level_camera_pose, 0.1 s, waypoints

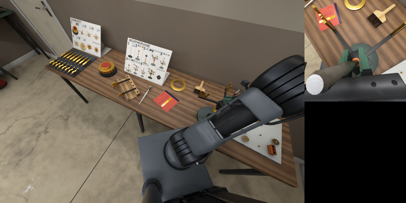R 433 538 350, -39 71 59, 83 0 55, 18. Base. Camera 786, 0 84 54, 100 0 0
R608635337461571559583500555018 B500500500

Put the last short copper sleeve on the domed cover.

R608634337462571560584500554033
